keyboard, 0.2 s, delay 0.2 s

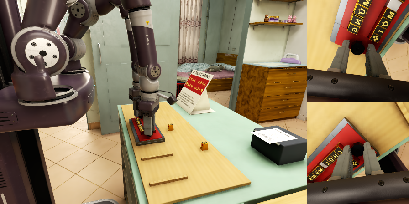R -14 312 589, 0 100 0, -30 -1 -95, 24. L -60 314 755, -1 100 1, -88 -1 -48, 33. Base. Camera 375, 0 32 95, 100 0 0

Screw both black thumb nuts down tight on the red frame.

R> x24 L> d1 f1 q1 x33
